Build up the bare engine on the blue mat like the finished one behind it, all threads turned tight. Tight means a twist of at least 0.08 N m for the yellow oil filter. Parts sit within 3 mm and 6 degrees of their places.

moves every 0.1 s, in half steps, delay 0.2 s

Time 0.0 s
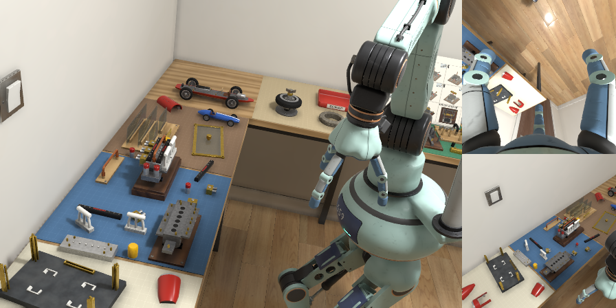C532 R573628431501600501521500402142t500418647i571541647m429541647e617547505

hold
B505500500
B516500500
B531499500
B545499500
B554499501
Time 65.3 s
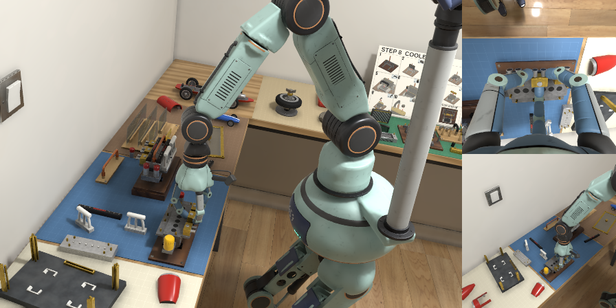C532 R504695481508599490436497423023t500481646i518510646m484510646e547561502

R500508500
hold
Rt500512495i485490492m512492494
Rt500513494i484489490m514491492
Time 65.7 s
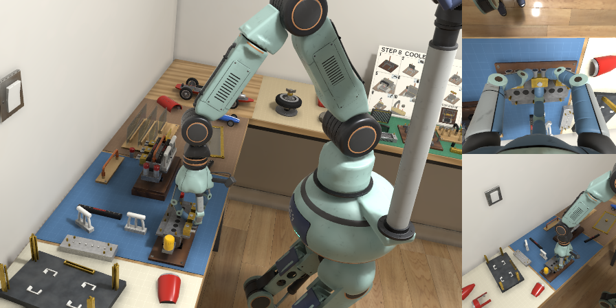C532 R504696481508599490436497423024t500480646i518511646m484510646e546561502

Rt500514493i482488489m515490491
Rt500511496i486491493m512492494
R500502500t500504498i495497498m504497498
R500500500t500499500i501501500m499501500
Rt500498500i502501500m498501500
hold
Rt500499500
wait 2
R501488498
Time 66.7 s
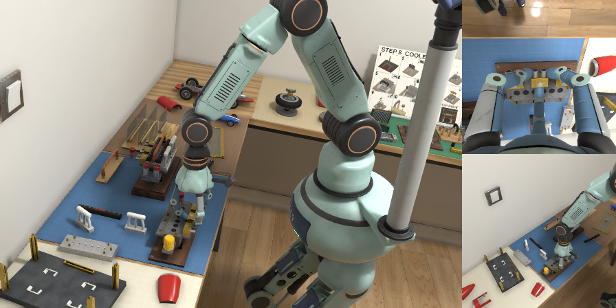C532 R504696481508599490436497423028t500478646i520512646m482511646e547561502

R500472500i499499500m499500501
R499444504502502501500t500503499i496498499m503498499
R496422511502504501500t500506498i492495497m507496497
R482424534502508501500t500508497i490494495m510494495
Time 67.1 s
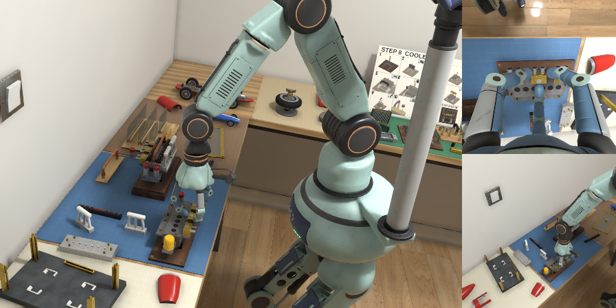C532 R504690481507599490436497424027t500479646i519511646m482511646e551558503

R464440561502510501500t500498501i502501501m497501501
R450466582504514499500t500495502m494503503
R445488591504514499500
R444498593504514501500
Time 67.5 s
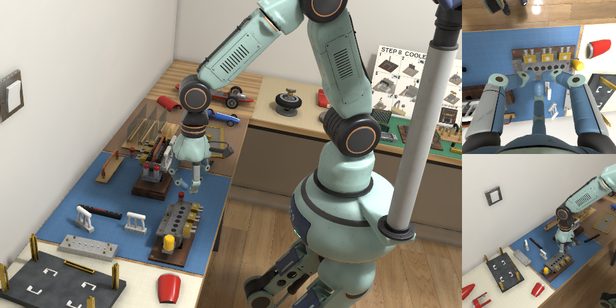C532 R497677493506599491430498429020t500481646i515509645m485509645e556554508

R444500593504514501500
R444498595506514502500
R444500595506514502500
R444500595506514502500
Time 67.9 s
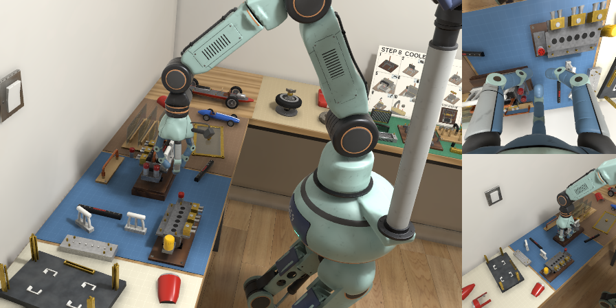C532 R485677513505600493423499436026t500479646i518510646m482510646e550558514

R444500593504514501500
R444498595504516501500
R444498593506516502500
R444500593506514502500
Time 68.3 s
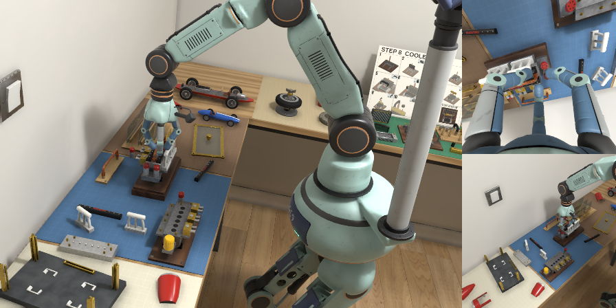C532 R473676534504600495416500445026t500479646i518510646m482510646e541564522

R444500593505514504500
R444498595503514503500
R444500595503514503500
R445514591506514502500
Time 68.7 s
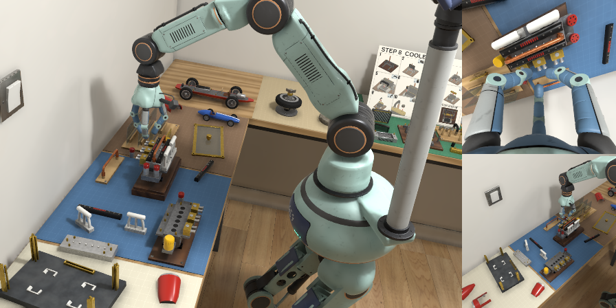C532 R461676554502600497411500454026t500479646i518510646m482510646e533573531

R449530584506514502500
R462560559503512503500
R480588533501508503500
R492592512501504503500
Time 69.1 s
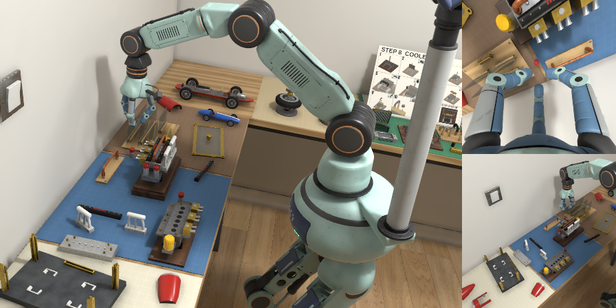C532 R451683572501600499407501464026t500479646i518510646m482510646e525587541

R497584503
R501560498
R501534498
R501514498
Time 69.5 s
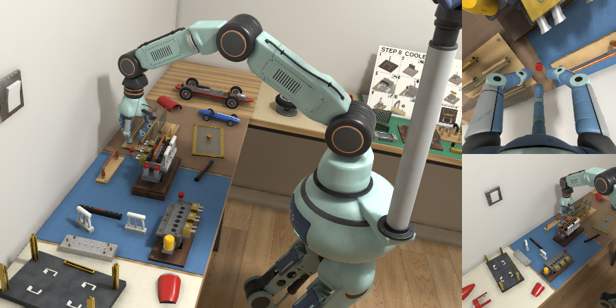C532 R450700573500600500406500465026t500479646i518510646m482510646e520596543

R500508500
hold
hold
hold
